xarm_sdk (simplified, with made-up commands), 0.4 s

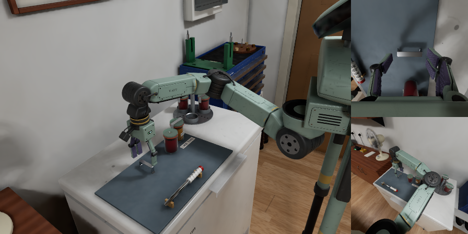R 710 179 67, 0 0 -100, 96 -27 0, 77. Base. Camera 256 806 659, 40 -77 -50, -90 -43 -6
arm.set_servo_cartesian([709.7, 179.0, 67.0, 179.8, 0.0, 74.2])
arm.set_gripper_position(548)
base.move(0.0, 0.0, 0.0)

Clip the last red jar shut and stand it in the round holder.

arm.set_servo_cartesian([710.3, 178.2, 34.5, 179.8, 0.0, 74.1])
base.move(-0.1, 0.1, 0.0)
